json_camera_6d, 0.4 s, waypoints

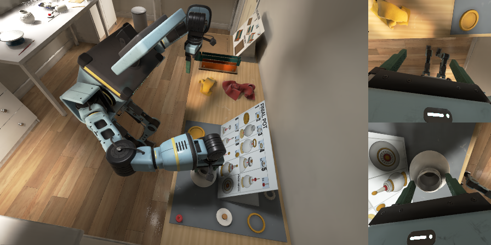R 95 207 766, -4 59 81, -99 7 -10, 76. L 43 -304 890, -5 59 81, -39 74 -56, 110. Base. Camera 853, 5 -59 -81
{"right": {"position": [0.095, 0.207, 0.766], "rotation": [0.116, 0.803, -0.584, -0.992, 0.068, -0.104], "gripper": 0.076}, "left": {"position": [0.043, -0.304, 0.890], "rotation": [0.921, 0.339, -0.191, -0.386, 0.735, -0.557], "gripper": 0.110}, "base": [0.000, 0.000, 0.000]}

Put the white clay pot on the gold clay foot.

{"right": {"position": [0.095, 0.204, 0.762], "rotation": [0.124, 0.803, -0.582, -0.991, 0.075, -0.108], "gripper": 0.049}, "left": {"position": [0.043, -0.304, 0.890], "rotation": [0.921, 0.339, -0.191, -0.386, 0.735, -0.557], "gripper": 0.110}, "base": [0.001, 0.000, 0.000]}
